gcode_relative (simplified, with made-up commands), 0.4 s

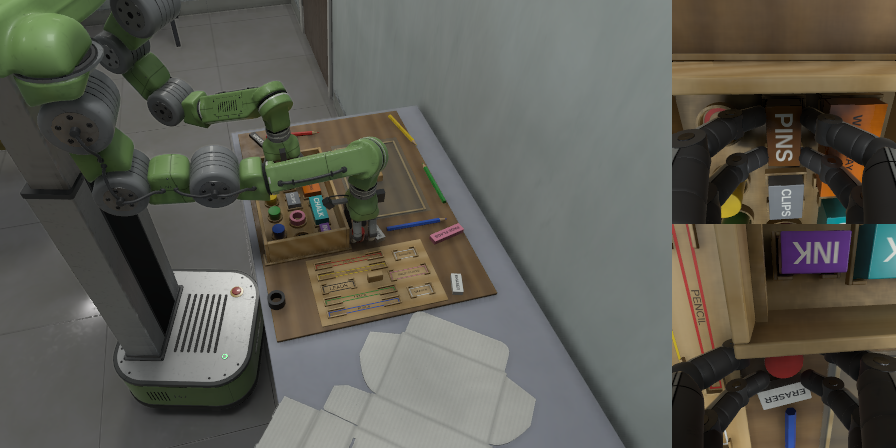R 564 -81 40, -2 8 -100, -26 96 9, 26, tips 18 -21 147, 18 21 147, -18 21 147, -18 -21 147. L 371 101 37, 6 2 -100, 97 24 6, 22, tips 19 18 146, 18 -20 146, -18 -19 146, -18 20 146. Base. Camera 527 -892 964, -2 67 -74, 100 2 0

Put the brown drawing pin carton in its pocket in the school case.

T1 G91 G1 X0.0 Y-0.4 Z-0.7 A0.0 B0.0 C0.0 S16.0
T1 M100 (thumb) 0.0 5.6 0.0
T1 M100 (index) 0.0 -5.9 0.0
T1 M100 (middle) 0.0 -4.9 -0.1
T1 M100 (ring) 0.0 5.9 0.0
T2 G91 G1 X0.0 Y0.0 Z0.0 A0.0 B0.0 C0.0 S7.7
T2 M100 (thumb) 0.0 5.9 2.8
T2 M100 (index) 0.0 -9.0 3.4
T2 M100 (middle) 0.0 -9.1 4.0
T2 M100 (ring) 0.0 9.0 3.3
